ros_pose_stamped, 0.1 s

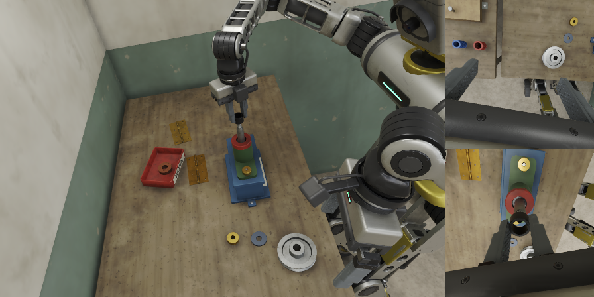R 432 -168 1038, 0 0 -100, -97 -25 0, 26. L 387 310 1168, 27 -7 -96, -26 -96 0, 110. Base. Camera 542 541 1648, -5 -70 -71, -97 21 -14
right_pose: {position: {x: 0.4317, y: -0.1678, z: 1.0383}, orientation: {x: 0.790, y: -0.613, z: -0.001, w: 0.000}}
right_gripper: {position: 0.0261}
left_pose: {position: {x: 0.3873, y: 0.3101, z: 1.1677}, orientation: {x: 0.981, y: -0.132, z: 0.138, w: 0.018}}
left_gripper: {position: 0.1100}
base: {forward: 0.0000, left: 0.0000, turn_left: 0.000}

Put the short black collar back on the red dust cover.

right_pose: {position: {x: 0.4317, y: -0.1678, z: 1.0163}, orientation: {x: 0.790, y: -0.613, z: -0.002, w: 0.000}}
right_gripper: {position: 0.0162}
left_pose: {position: {x: 0.3871, y: 0.3103, z: 1.1678}, orientation: {x: 0.981, y: -0.132, z: 0.138, w: 0.018}}
